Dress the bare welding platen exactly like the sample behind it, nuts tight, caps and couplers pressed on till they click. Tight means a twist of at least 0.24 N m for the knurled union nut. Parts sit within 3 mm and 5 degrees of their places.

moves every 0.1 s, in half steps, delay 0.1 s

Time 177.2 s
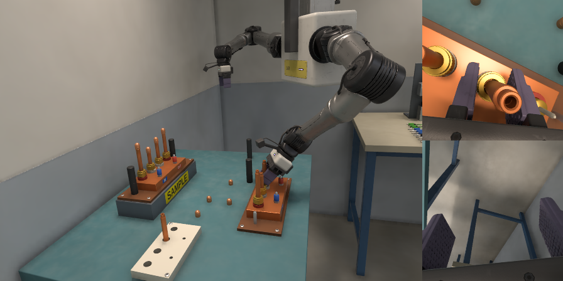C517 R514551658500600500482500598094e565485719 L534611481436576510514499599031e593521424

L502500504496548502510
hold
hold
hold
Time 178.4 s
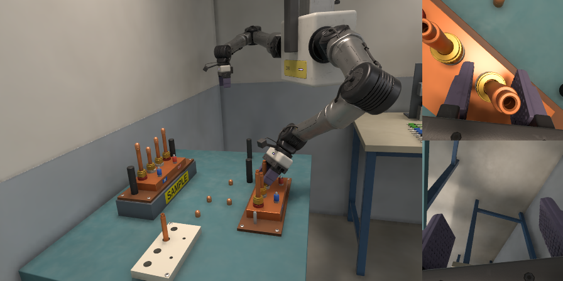C517 R514551658500600500482500598094e565485719 L534611480439576479466499594040e591529426

L505500496498380501500
L505500496497380499500
L506500498499380498500
L506500498499380498500e464548543
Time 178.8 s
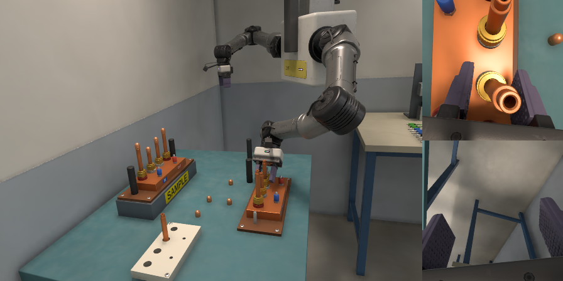C517 R514550658500600500482500598094e565485719 L535611479477576440406499535040e577544436

L506500499499380498500e456520534
L505500502500380500500e445482519
L503498503500380500500e442454507
L503498503500380500500e453440496
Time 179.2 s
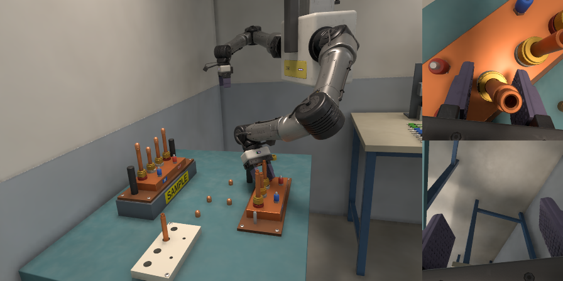C517 R514550658500600500482500598094e565485719 L537612479532576444413500450040e568548443

L504498505500382500481e482456488
L502500506500400500500
L502500504502428499500
L500500500503480501500
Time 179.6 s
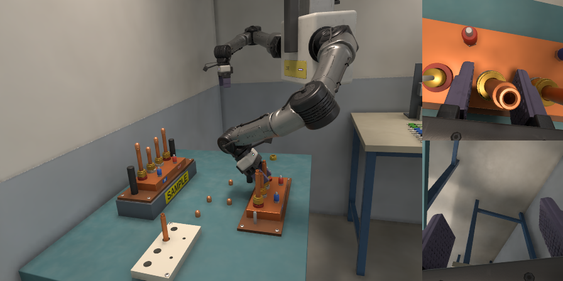C517 R514551658500600500482500598094e565485719 L537611480562576481472499404040e563540441

L499502498501532502500
L498502496500578500500e471492514
L496502495500606500500
L494502496500618500500
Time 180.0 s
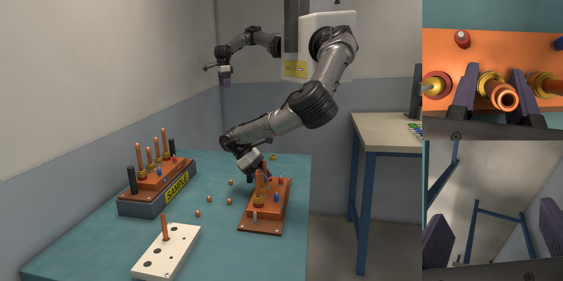C517 R514551658500600500482500598094e565485719 L537611480554576464445500417031e562540442

L492502497500620500500e481482506
L492502497500620500500
L491502499500620500500
L492502501500620500500e505466481
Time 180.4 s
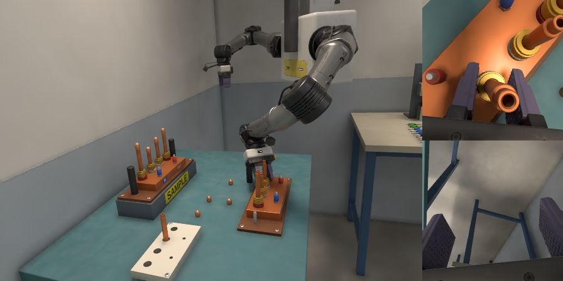C517 R514551658500600500482500598094e565485719 L536611479508576436401500488031e558536443

L493502503500620500500e530472468
L493504505502620499500e583492445
L493502505502620499500e626498433
L494502507500622500500e632482437
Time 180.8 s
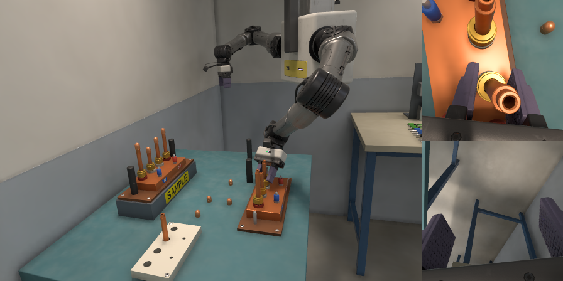C517 R514551658500600500482500598094e565485719 L534611479456577453427499568031e566532436

L497502508498622501500e623462446
L497502508498620501500
L499502509498616501500
L501502506497598499500e548462484
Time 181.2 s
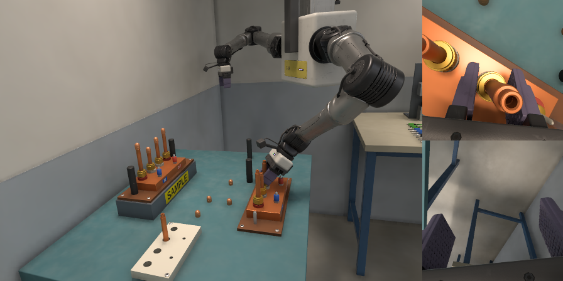C517 R514551658500600500482500598094e565485719 L534611481435576504505499600031e591525425

L502502506496576500515
L502500504496544502510e516490496
L501500502499518503500
hold
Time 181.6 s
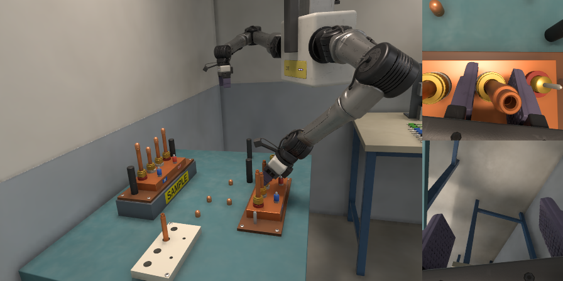C517 R514551658500600500482500598094e565485719 L534611482444576532548500587037e598519423

hold
hold
hold
hold
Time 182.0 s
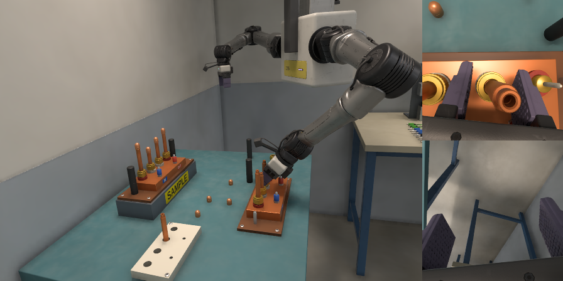C517 R514550658500600500482500598094e565485719 L534611482443576532549500587041e599519423

hold
hold
L499500498499476498500
L498500496499448498500
L499502498500418500500
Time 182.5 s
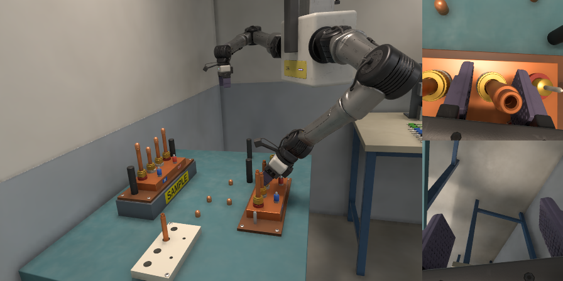C517 R514551658500600500482500598094e565485719 L534611481441576525539500592041e599520423

L498500496501398502500
L499500494501386502500e436562529
L501500493500380500500
L501500493500380500500
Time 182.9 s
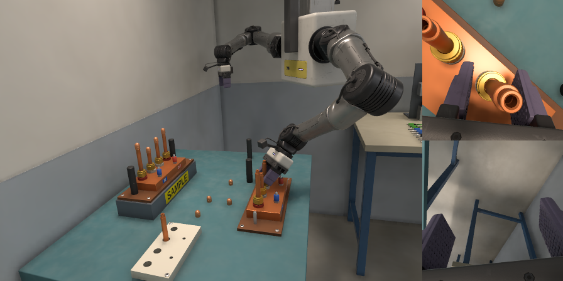C517 R514551658500600500482500598094e565485719 L534612480439576479466499594041e592530426

L505502496499380498500
L507500495499380498500
L506500498499380498500
L506500499499380498500
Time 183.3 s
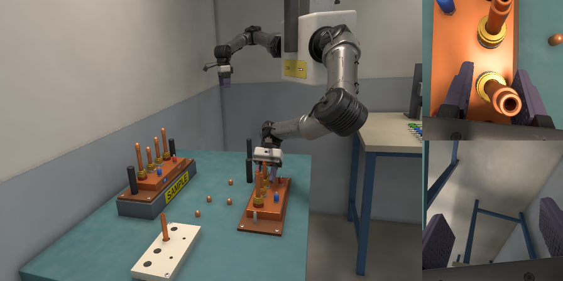C517 R514551658500600500482500598094e565485719 L535612479477577440406499534041e579545436

L507500501499380498500e457526538
L508500503499380498500e453496522
L503498503500380500500e454472509
L503500503500382500500e459452496
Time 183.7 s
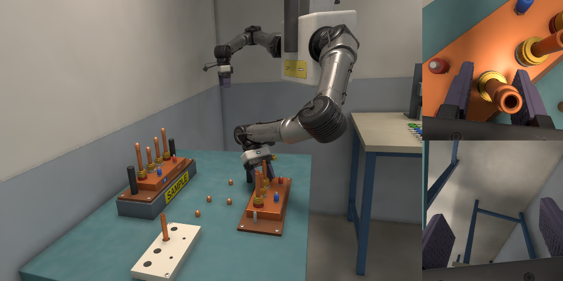C517 R514550658500600500482500598094e565485719 L537612479532576444413500450041e570551443

L504498505500384500480e468442485
L502498504500400500500e490456481
L499498503502428499500
L501502502502480499500
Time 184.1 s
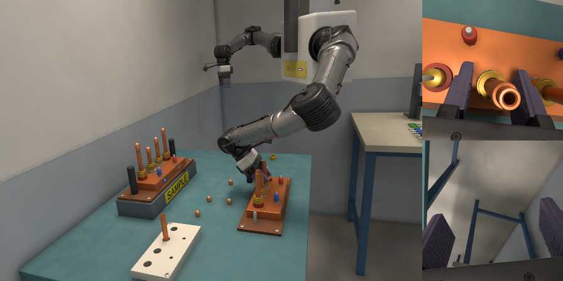C517 R514551658500600500482500598094e565485719 L537611480562576482472499404039e564542441

L500502500501534502500
L498502496501578502500
L498502494500606500500e469490515
L497502493500618500500
